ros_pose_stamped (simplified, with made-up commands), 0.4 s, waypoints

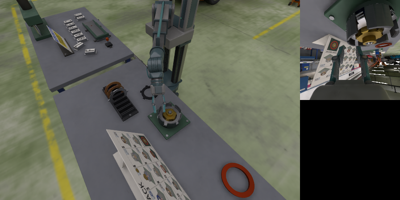R 606 679 112, 34 62 -71, -86 50 2, 34. Base. Camera 862 976 735, -33 -49 -81, -82 58 -2
pose: {position: {x: 0.6060, y: 0.6789, z: 0.1115}, orientation: {x: -0.456, y: 0.805, z: 0.199, w: 0.324}}
gripper: {position: 0.0340}
base: {forward: 0.0000, left: 0.0000, turn_left: 0.000}

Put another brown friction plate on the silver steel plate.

pose: {position: {x: 0.6207, y: 0.5567, z: 0.2187}, orientation: {x: -0.405, y: 0.786, z: 0.361, w: 0.294}}
base: {forward: 0.0000, left: -0.0001, turn_left: 0.000}
